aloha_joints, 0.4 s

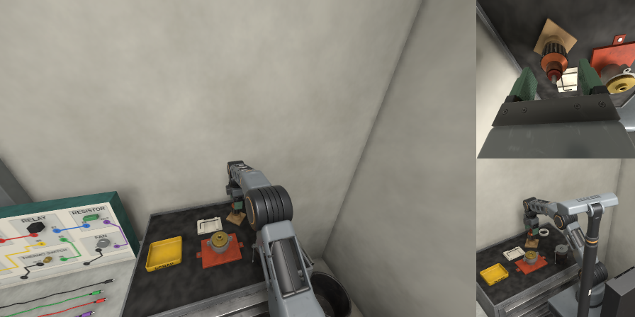R joints 0 42 68 0 71 -90, 624 -3 120, -1 0 -100, -100 0 1, 74. Torso joints 575. Base. Camera 29 143 673, 86 -23 -46, -25 -97 0
[0.005, 0.736, 1.180, 0.002, 1.234, -1.572, 0.78, 0.575, 0.000, 0.000, 0.000]

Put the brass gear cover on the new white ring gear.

[-0.071, 0.512, 1.421, 0.003, 1.217, -1.496, 0.51, 0.575, 0.000, 0.000, 0.000]
